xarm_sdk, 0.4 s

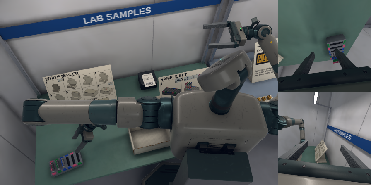R 527 -40 562, -7 100 -7, 100 7 4, 128. L 118 653 88, -27 53 -80, -92 -40 4, 80. Base. Camera -359 239 1292, 58 5 -81, 6 -100 -2
right.set_servo_cartesian([527.3, -40.0, 561.9, 148.7, -85.2, 125.4])
right.set_gripper_position(850)
left.set_servo_cartesian([117.5, 653.0, 88.0, 177.0, 36.6, -68.2])
left.set_gripper_position(529)
base.move(0.0, 0.0, 0.0)

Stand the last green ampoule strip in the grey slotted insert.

right.set_servo_cartesian([526.6, -40.1, 562.2, 147.5, -85.2, 126.6])
left.set_servo_cartesian([219.0, 580.2, 90.7, 175.1, 22.4, -74.2])
base.move(0.1, 0.0, 0.0)
